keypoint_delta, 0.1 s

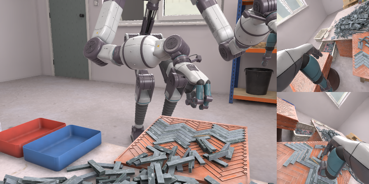R 205 256 809, 0 99 -16, 32 -15 -94, 13, tips 25 34 133, 26 82 135, 9 54 93. L 522 110 889, 0 100 0, -30 0 96, 119, tips 21 14 152, 30 -130 154, 6 -130 154. Camera 357, 0 23 97, 100 0 0

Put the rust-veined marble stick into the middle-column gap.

R482473540497500506500499497t500500500m500500500 L500500500500500500500500500
